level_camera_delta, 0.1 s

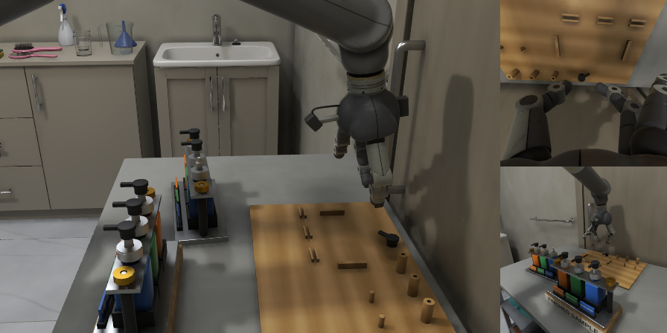R 210 405 800, 15 99 4, -6 -3 100, 42, tips 0 -34 176, 30 123 158, 0 32 178, -30 124 157. Camera 537, 0 42 91, 100 0 0

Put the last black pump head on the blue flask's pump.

R537546499500513494499t500500500i500502498m500501500r500499500
